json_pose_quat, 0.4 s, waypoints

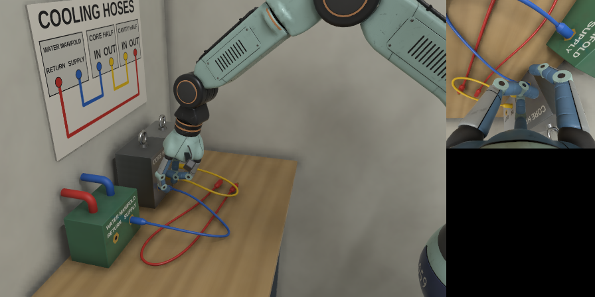R 603 -187 100, 23 -5 -97, 95 -18 24, 33, tips 0 23 117, 21 12 147, -22 13 146. Base. Camera 401 604 565, 10 -90 -41, -99 -11 0
{"arm": {"position": [0.603, -0.187, 0.100], "rotation": [0.093, 0.765, 0.633, 0.075], "gripper": 0.033, "thumb": [0.000, 0.023, 0.117], "index": [0.021, 0.012, 0.147], "middle": [-0.022, 0.013, 0.146]}, "base": [0.000, 0.000, 0.000]}

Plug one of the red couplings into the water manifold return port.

{"arm": {"position": [0.613, -0.028, 0.081], "rotation": [0.097, 0.780, 0.613, 0.073], "index": [0.021, 0.013, 0.147]}}
